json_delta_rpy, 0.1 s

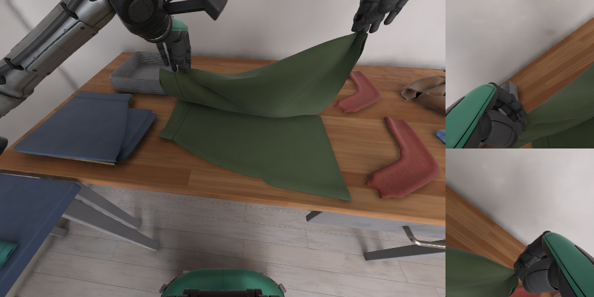R 577 -263 1050, 26 -2 -97, 96 -8 26, 0, tips 16 52 119, 17 58 126, 4 50 123, -12 50 122, -28 52 109. L 604 94 956, 21 0 -98, -98 3 -21, 0, tips 17 -48 120, 21 -60 125, 4 -57 125, -12 -53 122, -28 -54 109. Base. Head 0 35. Camera 204 1 1151, 62 0 -79, 0 -100 0

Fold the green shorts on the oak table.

{"right": {"position": {"x": 0.4, "y": -0.1, "z": -0.3}}, "left": {"position": {"x": 0.4, "y": -0.1, "z": -0.3}}, "base": {"forward": 0.3, "left": -0.2, "turn_left": 0.0}}
